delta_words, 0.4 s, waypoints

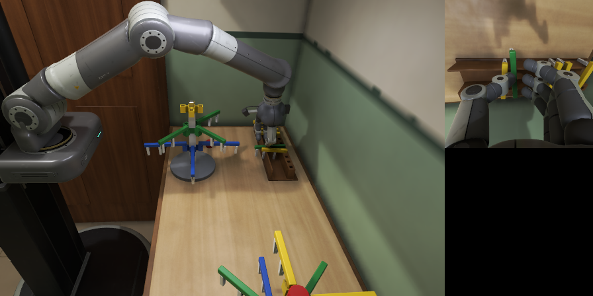R 197 572 876, 6 99 16, -7 -16 99, 12, tips 0 -18 175, 30 17 178, 0 17 178, -30 17 177. Base. Camera 675, 2 58 81, 100 -4 0

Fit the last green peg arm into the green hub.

R right 1 down 5 near 3 tipaway 1 open 1t500499501i500500500m500500500r500500500 B500500500
